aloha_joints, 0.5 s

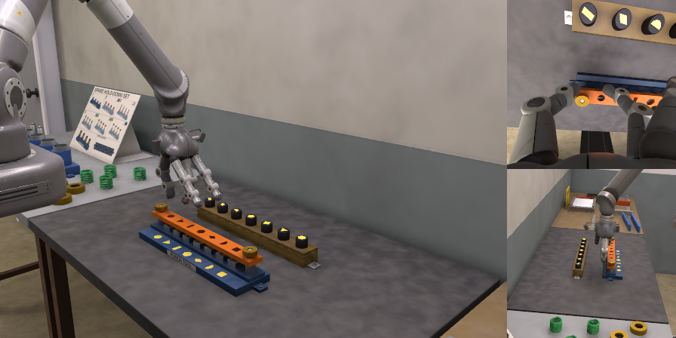R joints -43 40 -37 119 30 40 56, 513 81 959, -1 -3 -100, 2 -100 3, 41, tips 0 -33 176, 30 125 156, 0 31 179, -30 123 159. Torso joints 879. Camera -182 -915 1382, 67 69 -29, 71 -70 0
[-0.748, 0.697, -0.652, 2.078, 0.518, 0.704, 0.976, 0.27, 0.000, -0.033, 0.176, 0.030, 0.125, 0.156, 0.000, 0.031, 0.179, -0.030, 0.123, 0.159, 0.879]

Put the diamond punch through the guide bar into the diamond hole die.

[-0.457, 0.771, -0.469, 1.817, 0.313, 0.781, 0.425, 0.27, 0.000, -0.034, 0.176, 0.030, 0.125, 0.157, 0.000, 0.032, 0.179, -0.030, 0.126, 0.156, 0.879]
